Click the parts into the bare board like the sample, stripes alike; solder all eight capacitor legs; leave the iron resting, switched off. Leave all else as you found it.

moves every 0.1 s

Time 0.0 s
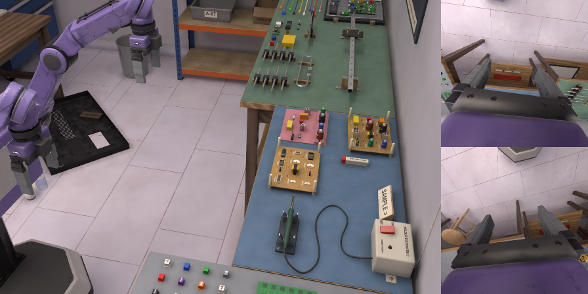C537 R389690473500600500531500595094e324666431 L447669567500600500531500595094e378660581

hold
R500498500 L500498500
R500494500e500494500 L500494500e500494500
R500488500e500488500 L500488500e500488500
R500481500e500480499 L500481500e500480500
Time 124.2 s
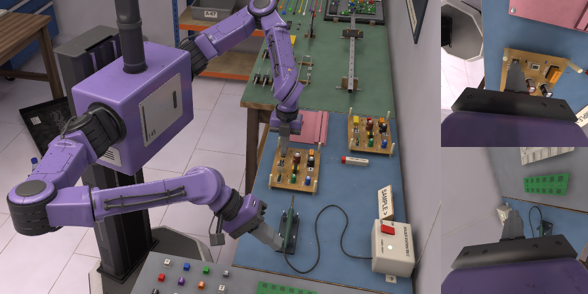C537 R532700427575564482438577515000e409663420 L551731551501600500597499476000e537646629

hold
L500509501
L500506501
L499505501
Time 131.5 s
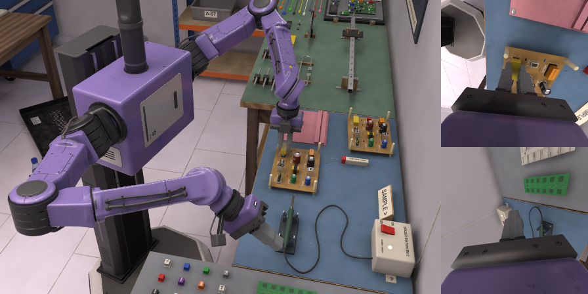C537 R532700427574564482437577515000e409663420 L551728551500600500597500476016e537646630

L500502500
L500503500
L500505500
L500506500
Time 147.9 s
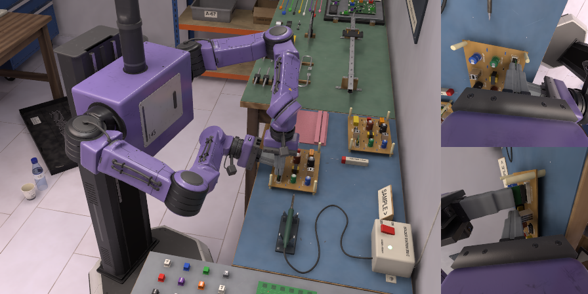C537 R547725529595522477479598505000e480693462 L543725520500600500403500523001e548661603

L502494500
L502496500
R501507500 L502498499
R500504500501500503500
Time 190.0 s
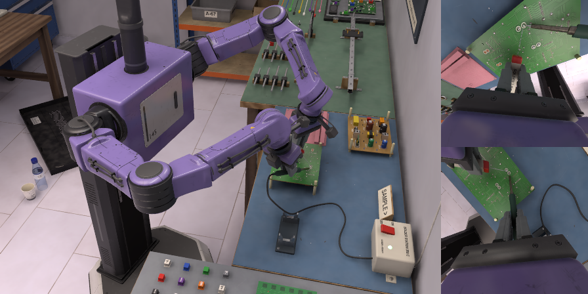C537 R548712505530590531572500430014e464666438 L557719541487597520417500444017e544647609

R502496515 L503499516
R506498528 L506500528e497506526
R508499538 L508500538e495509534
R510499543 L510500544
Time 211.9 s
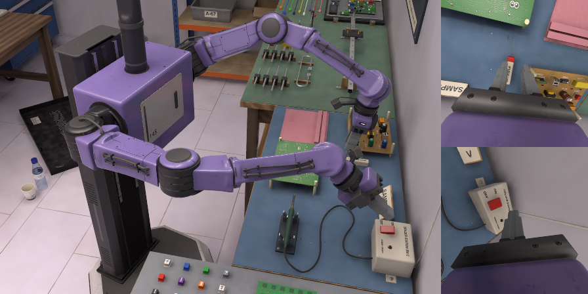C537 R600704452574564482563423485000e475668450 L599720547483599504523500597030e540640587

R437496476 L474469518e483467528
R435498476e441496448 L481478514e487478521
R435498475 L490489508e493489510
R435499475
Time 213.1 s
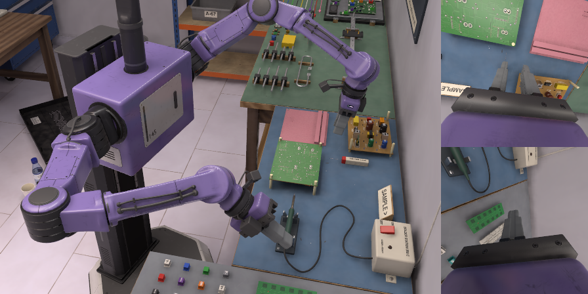C537 R536700428575564482562423485000e413667420 L591711552483598504523500597030e535630596

R486500495
hold
hold
hold
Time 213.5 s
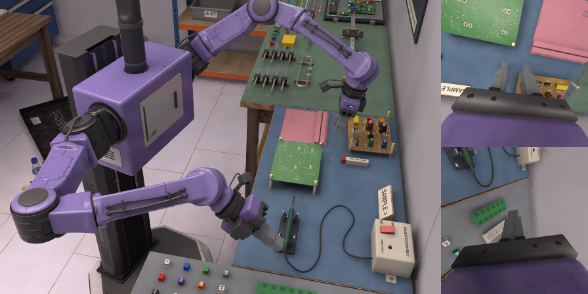C537 R533700427574564482563423485000e410667420 L591711552483598504523500597030e535630596

hold
hold
hold
hold
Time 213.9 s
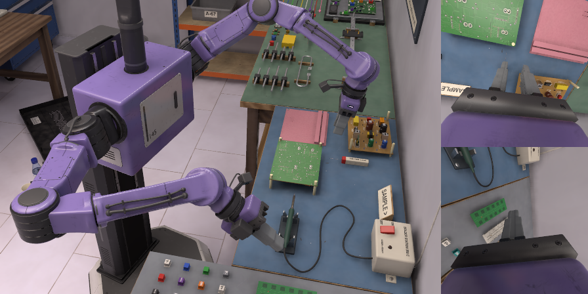C537 R533700427574564482563424485000e410667420 L591711552483598504523500597030e535630596

hold
hold
hold
hold
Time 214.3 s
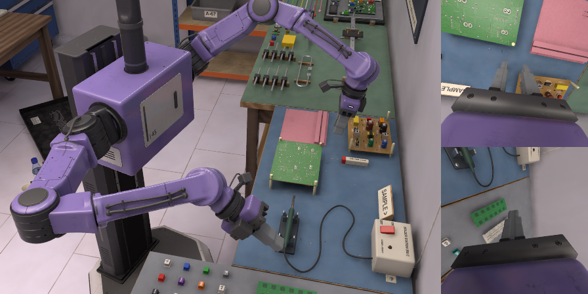C537 R533700427574564482563424485000e410667420 L591711552483598504523500597030e535630596

done
